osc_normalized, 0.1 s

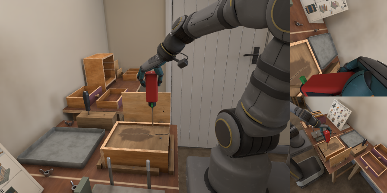R 299 -232 289, 4 -38 -92, 100 9 1, 36, tips 13 13 104, 18 61 105, 3 62 106. Base. Camera 220 380 479, 15 -92 -36, -99 -15 -4

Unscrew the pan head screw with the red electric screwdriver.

[-0.042, 0.027, -0.007, 0.000, 0.000, 0.000, 0.46, 0.000, 0.000, 0.000, 0.000, 0.000, 0.000, 0.000, 0.000, 0.000, 0.000, 0.000, 0.000]
